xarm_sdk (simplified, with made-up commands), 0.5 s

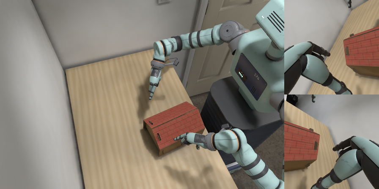R 499 -118 213, 14 17 -98, 62 75 22, 61, tips 13 -11 103, 13 88 104, 5 36 62. L 458 169 213, 18 -13 -98, -81 55 -22, 61, tips 13 10 103, 13 -89 104, 5 -37 63. Base. Camera 734 446 1080, -17 -54 -83, -95 31 -1
right.set_servo_cartesian([499.4, -118.2, 213.5, 167.3, -0.3, 140.6])
right.set_gripper_position(639)
right.move_thumb(12.7, -10.8, 103.2)
right.move_index(13.0, 88.4, 104.0)
right.move_middle(5.2, 36.4, 62.3)
left.set_servo_cartesian([458.1, 168.8, 212.9, -167.3, -0.3, -124.3])
left.set_gripper_position(641)
left.move_thumb(12.8, 10.5, 103.0)
left.move_index(13.0, -89.2, 103.8)
left.move_middle(5.2, -36.5, 62.7)
base.move(0.0, 0.0, 0.0)

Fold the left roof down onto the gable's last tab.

right.set_servo_cartesian([499.9, -122.7, 216.7, 167.7, -0.2, 140.1])
right.set_gripper_position(635)
right.move_thumb(12.7, -10.6, 103.4)
right.move_index(12.9, 88.8, 104.3)
right.move_middle(5.2, 36.3, 61.7)
left.set_servo_cartesian([457.1, 173.3, 216.3, -167.8, -0.3, -123.9])
left.set_gripper_position(638)
left.move_thumb(12.8, 10.1, 103.6)
left.move_index(12.9, -89.2, 103.9)
left.move_middle(5.2, -37.2, 62.2)
base.move(0.1, 0.1, 0.0)
